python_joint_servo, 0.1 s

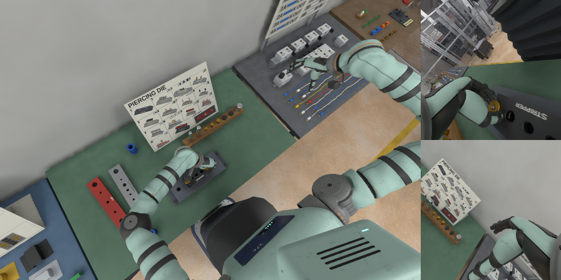R joints 43 128 -30 111 135 -67 33, 376 -441 1303, 0 0 -100, 100 0 0, 81, tips 13 -10 103, 20 89 104, 5 90 105. L joints 69 24 -81 82 122 -63 -44, 375 -58 930, 1 0 -100, 48 88 0, 19, tips 13 -20 104, 20 -51 105, 5 -53 105. Torso joints 357. Base. Camera 243 118 1844, 24 -28 -93, -61 -79 8
right.servo_j([0.745, 2.226, -0.515, 1.937, 2.365, -1.167, 0.572])
right.gripper.move(0.081)
right.move_thumb(0.013, -0.010, 0.103)
right.move_index(0.020, 0.089, 0.104)
right.move_middle(0.005, 0.090, 0.105)
left.servo_j([1.205, 0.425, -1.408, 1.426, 2.122, -1.095, -0.770])
left.gripper.move(0.019)
left.move_thumb(0.013, -0.020, 0.104)
left.move_index(0.020, -0.051, 0.105)
left.move_middle(0.005, -0.053, 0.105)
torso.move(0.357)
base.move(0.000, 0.000, 0.000)

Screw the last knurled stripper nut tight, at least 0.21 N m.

right.servo_j([0.743, 2.223, -0.513, 1.935, 2.363, -1.168, 0.573])
left.servo_j([1.206, 0.402, -1.391, 1.374, 2.187, -1.182, -0.855])
left.gripper.move(0.004)
left.move_thumb(0.016, -0.049, 0.092)
left.move_index(0.017, -0.035, 0.099)
left.move_middle(0.004, -0.036, 0.098)
